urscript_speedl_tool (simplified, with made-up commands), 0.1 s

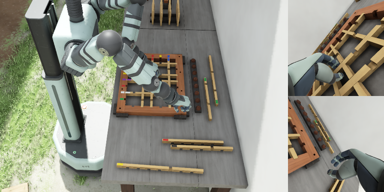R 174 1040 815, 3 100 2, 97 -4 23, 17, tips 12 24 105, 20 54 106, 5 54 106, -9 34 56. L 51 1139 1111, 3 100 -3, -100 3 2, 13, tips 11 -27 104, 20 -53 105, 6 -53 105, -8 -36 47. Base. Camera 1160, 1 76 65, 100 -1 0

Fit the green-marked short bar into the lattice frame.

right: speedl(in_tool([0.126, 0.223, 0.070, -0.09, -0.03, 0.33]), a=5)
right: rq_move(201)
right: set_thumb([0.000, 0.000, 0.000])
right: set_index([0.000, 0.000, 0.000])
right: set_middle([0.000, 0.000, 0.000])
right: set_ring([0.000, 0.000, 0.000])
left: speedl(in_tool([-0.003, -0.004, -0.087, 0.00, 0.00, 0.00]), a=5)
left: rq_move(207)
left: set_thumb([0.004, 0.013, -0.002])
left: set_index([0.000, 0.011, 0.000])
left: set_middle([0.000, 0.000, 0.000])
left: set_ring([0.000, 0.005, 0.020])
set_base([0.000, 0.000, 0.00])
